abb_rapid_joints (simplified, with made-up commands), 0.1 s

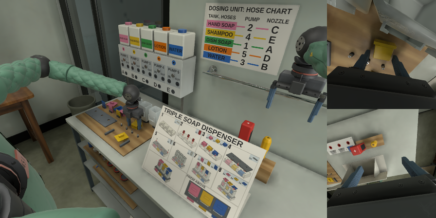R joints 99 57 -87 94 -85 100 -142, 813 -404 351, 0 0 -100, 0 -100 0, 110. L joints 79 55 -97 114 77 -78 73, 680 258 30, 0 0 -100, 21 -98 0, 62. Torso joints 615. Base. Camera 163 -458 669, 62 58 -52, 68 -73 0
T_ROB_R: MoveAbsJ [99.0,57.0,-87.3,94.4,-84.6,99.6,-142.0], v10, fine, tool0;
T_ROB_R: g_MoveTo 110.0;
T_ROB_L: MoveAbsJ [79.2,55.1,-97.3,114.2,77.1,-77.8,73.2], v10, fine, tool0;
T_ROB_L: g_MoveTo 62.4;
Set_torso [615.0];
Set_base [0.0,0.0,0.0];

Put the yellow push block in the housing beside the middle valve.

T_ROB_L: MoveAbsJ [78.9,55.2,-96.9,114.2,77.2,-77.8,73.1], v20, fine, tool0;
T_ROB_L: g_MoveTo 22.4;
